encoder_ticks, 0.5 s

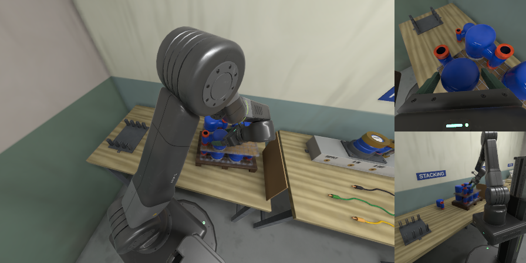R joints 107 39 83 46 76 60, 31 -470 229, 70 -6 -71, -10 -100 -1, 101. Torso joints 443. Base. Head -53 49. Camera -125 -65 751, 40 -52 -76, -80 -60 0
3263,2491,2988,2567,2907,2730,101,443,0,0,2048,1445,2606

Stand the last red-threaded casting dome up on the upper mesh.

3205,2461,2913,2532,2987,2777,101,443,0,0,2048,1446,2606
